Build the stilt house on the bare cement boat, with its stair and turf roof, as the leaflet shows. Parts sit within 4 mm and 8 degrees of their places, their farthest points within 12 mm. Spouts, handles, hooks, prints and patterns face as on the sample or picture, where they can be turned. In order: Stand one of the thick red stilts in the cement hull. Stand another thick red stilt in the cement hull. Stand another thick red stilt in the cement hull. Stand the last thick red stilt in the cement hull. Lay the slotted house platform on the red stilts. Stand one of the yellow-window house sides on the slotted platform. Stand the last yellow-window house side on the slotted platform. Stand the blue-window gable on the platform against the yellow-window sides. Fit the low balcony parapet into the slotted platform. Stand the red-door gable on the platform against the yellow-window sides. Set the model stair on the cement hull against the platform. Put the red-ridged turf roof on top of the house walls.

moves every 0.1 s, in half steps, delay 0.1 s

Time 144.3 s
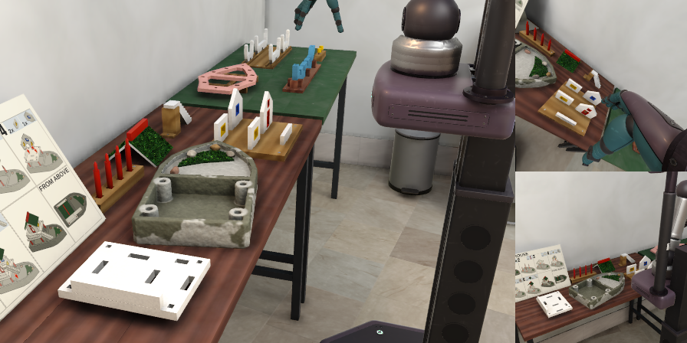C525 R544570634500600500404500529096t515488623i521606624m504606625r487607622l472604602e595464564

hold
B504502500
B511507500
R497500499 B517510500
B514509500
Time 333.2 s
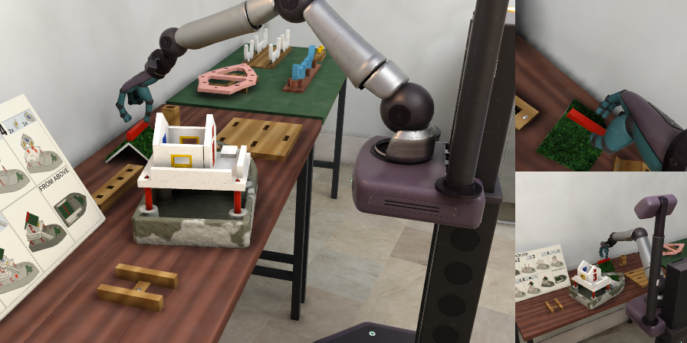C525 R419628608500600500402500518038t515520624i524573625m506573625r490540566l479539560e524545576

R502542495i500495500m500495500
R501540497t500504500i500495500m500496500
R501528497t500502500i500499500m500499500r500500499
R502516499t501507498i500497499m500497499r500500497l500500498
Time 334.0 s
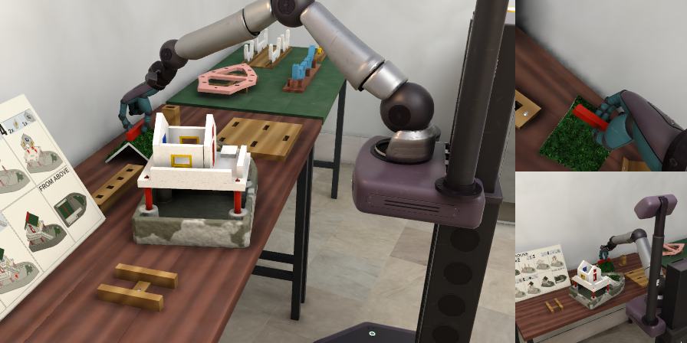C525 R419635607500600500402500518020t515530623i524565625m506564624r490540565l479539559e523547577

Rt500502501i500497501m500496501r500500501
Rt500504500i500494500m500495500
Rt500505500i500494500m500494500
Rt500503500i500494500m500499500
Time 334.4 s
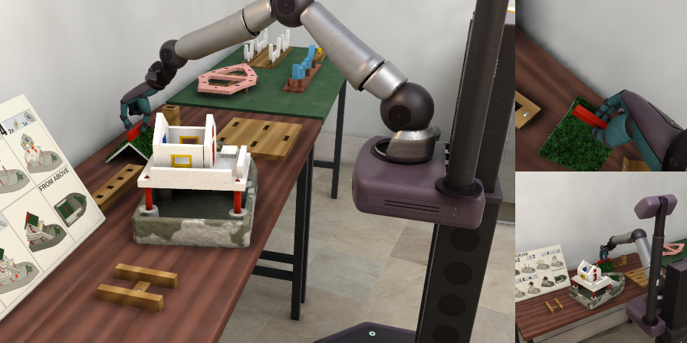C525 R419635607500600500402500519012t515532625i524560626m506559626r490540566l479539560e523547576

Rt500502499i500498499m500498499
Rt500507498i499497499m500496498r500500499l500500499
Rt501512496i499495498m499494497r500500497l501500497
Rt501513496m499494497
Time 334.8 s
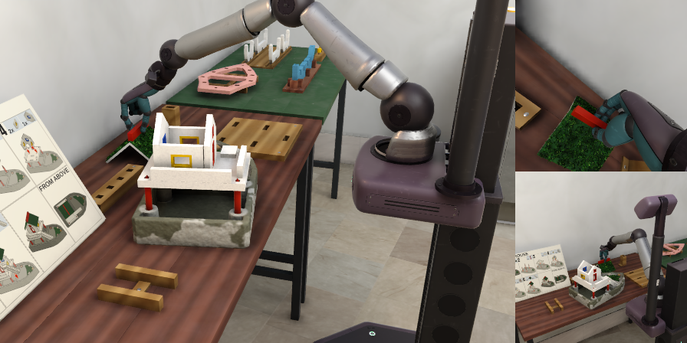C525 R419635607500600500402500519011t515533625i524558626m507558626r490540565l478539559e523547576

Rt501513496i499494498m499493497r500500497l501501497
Rr500500497l501500498
Rr500500497l500500498
Rr500500497l500500498
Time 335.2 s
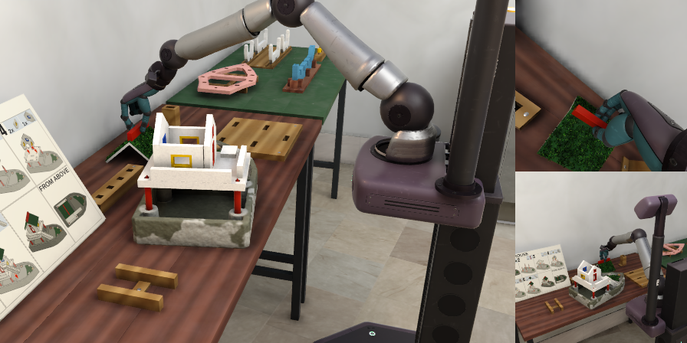C525 R419635607500600500402500519010t515533624i524558626m506558625r490540561l479540555e523547576

hold
Rr500501497l500501498
R503496501
R504480499500498500500
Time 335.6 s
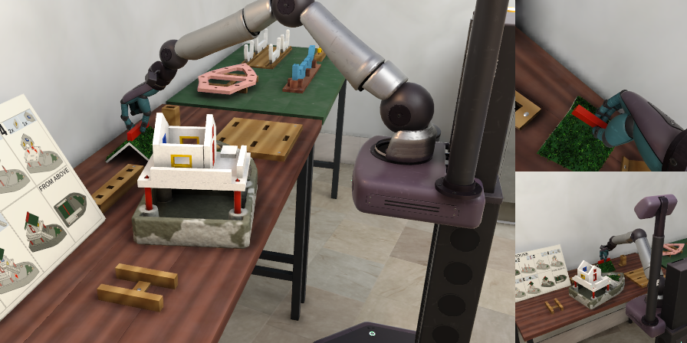C525 R419635607500600500402500519010t515533624i524558626m506558625r490541558l479541553e523547576

R505462496500496500500m500494498r499501499l500501498
R509434485500492500500
R517412472500484500500
R526394453500474500500r500501499
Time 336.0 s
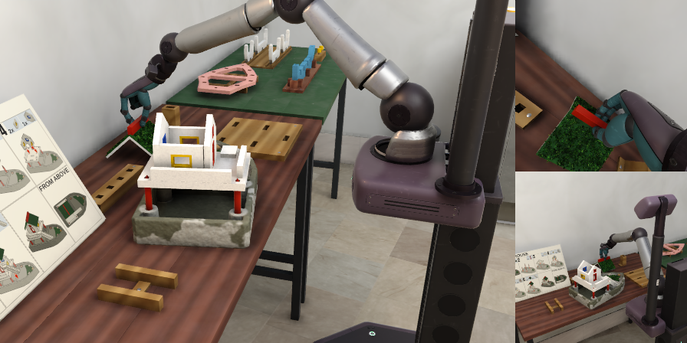C525 R420627605500600500401500515010t515533624i524558626m506558626r490541557l478541551e526543575

R536384438500466500500
R542380423500458500500
R546382417500452500500
R548386410500450500500
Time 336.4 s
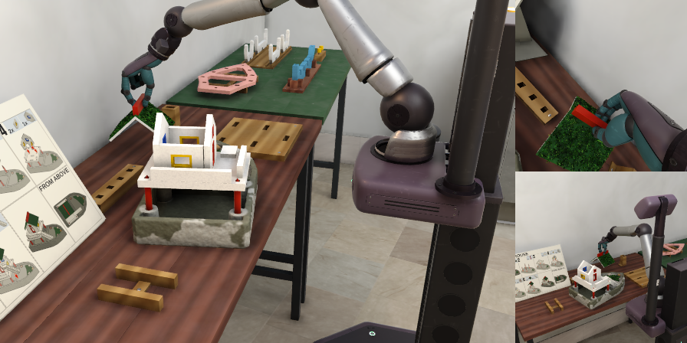C525 R426609595500600501400500495010t515533624i524558626m506558626r490542556l478542551e535534574

R550392409500448500500
R551396406500448500500
R553400406497446499500
R551404406497446499500
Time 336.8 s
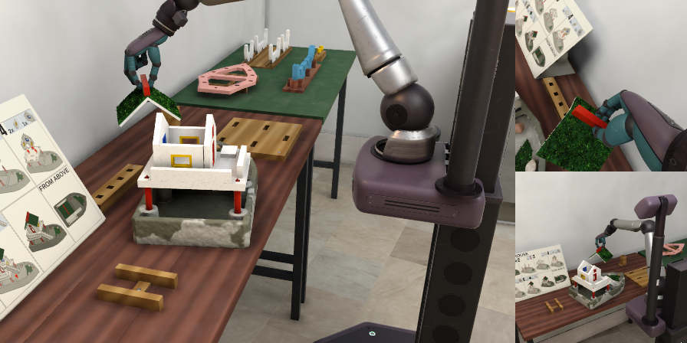C525 R433593580500600501406500467010t515533624i524558626m506558626r490542556l478541551e544527572

R551408408499446498500
R551410406500448500500
R551412408500448500500
R551416408497448499500
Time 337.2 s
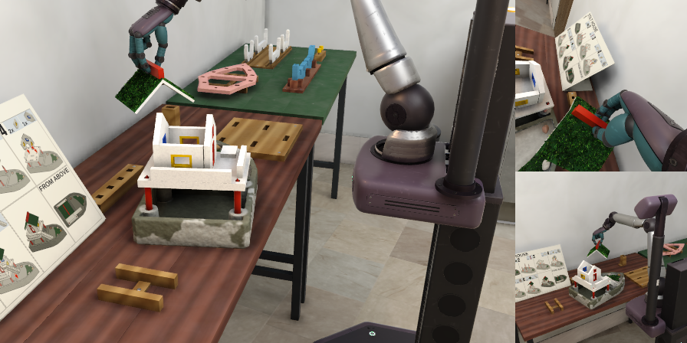C525 R441578565500600501419500441010t515533624i524558626m506558626r490542556l478542551e549523570

R550420411497448499500
R547426414499450498500
R545432415500452500500
R547436414500452500500
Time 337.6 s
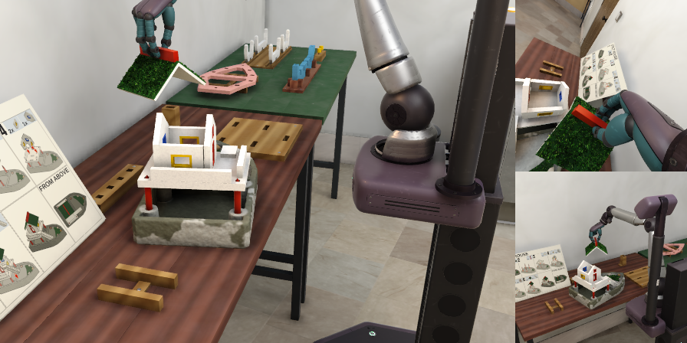C525 R448567551500600501438500421010t515533624i524558626m506558626r490542556l478541551e550521568

R548440411500450500500
R551446408499448498500
R551456408499448498500
R549472413499450498500
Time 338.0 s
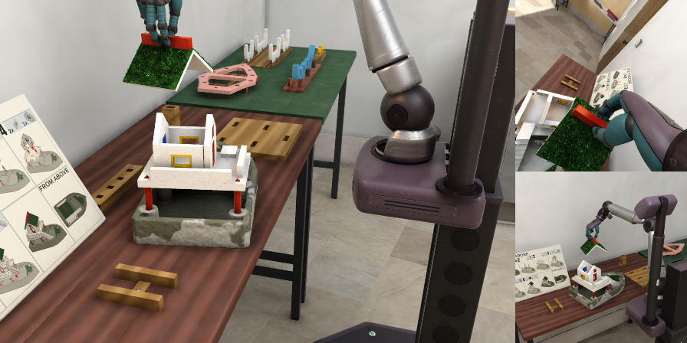C525 R456558537500600501462501407010t515533624i524558626m506558626r490542556l478541551e550520565

R545488419498454501500
R541508432498460501500
R534528441500466500500
R529550454499474498500
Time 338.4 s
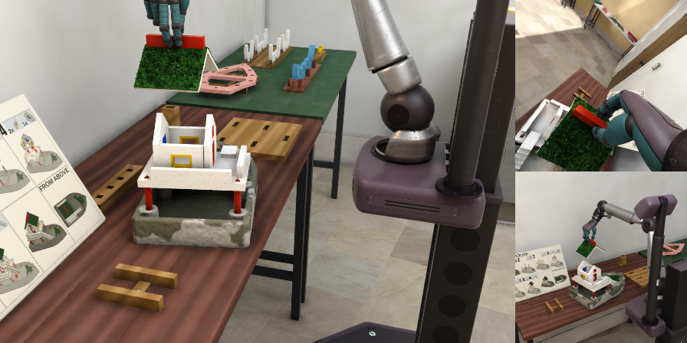C525 R462558525500600500485500401010t515533624i524558626m506558626r490542556l478541551e549520563

R521564466499480498500
R515568479e498506512
R509564490
R507556497
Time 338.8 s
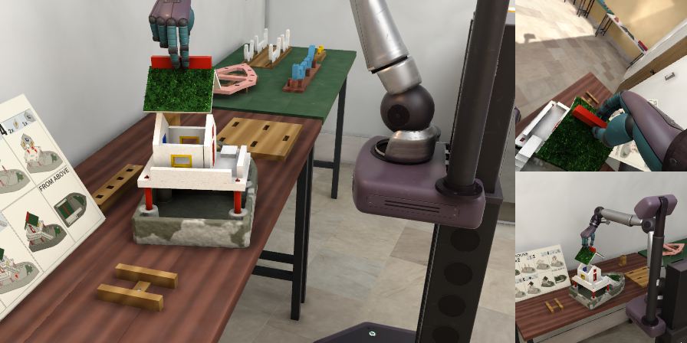C525 R464568520501600500493500400010t515533624i524558626m506558626r490542556l478541551e549521564

R504548500501498502500
R503544501
R503542501
R503540501
